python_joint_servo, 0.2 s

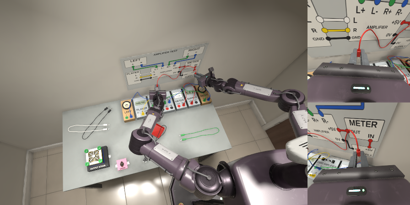R joints 81 18 -109 67 -10 -22 -75, 756 5 1060, 79 35 -51, 40 -92 0, 11. L joints 77 49 -120 77 17 -21 -82, 728 290 1022, 92 -12 -37, -13 -99 0, 11. Torso joints 873. Base. Camera 85 419 2067, 45 -7 -89, -15 -99 0
right.servo_j([1.421, 0.322, -1.902, 1.163, -0.179, -0.382, -1.316])
right.gripper.move(0.011)
left.servo_j([1.346, 0.863, -2.088, 1.350, 0.304, -0.365, -1.424])
left.gripper.move(0.011)
torso.move(0.873)
base.move(0.000, 0.000, 0.000)

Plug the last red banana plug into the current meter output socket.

right.servo_j([1.367, 0.280, -1.920, 1.112, -0.124, -0.409, -1.329])
right.gripper.move(0.000)
left.servo_j([1.289, 0.895, -2.113, 1.515, 0.417, -0.522, -1.512])
left.gripper.move(0.000)
